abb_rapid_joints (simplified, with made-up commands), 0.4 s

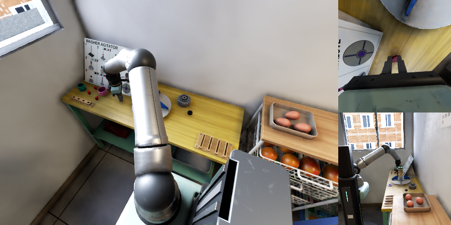R joints 61 59 34 75 -35 56 -52, 514 -419 25, 0 0 -100, -52 85 0, 15. Torso joints 426. Camera -37 80 712, 25 -58 -77, -92 -40 0
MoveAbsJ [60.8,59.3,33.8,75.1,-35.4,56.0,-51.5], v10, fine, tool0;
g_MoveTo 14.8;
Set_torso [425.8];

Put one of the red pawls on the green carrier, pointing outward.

MoveAbsJ [62.0,55.0,34.9,75.7,-33.0,59.4,-51.9], v150, fine, tool0;
g_MoveTo 9.2;
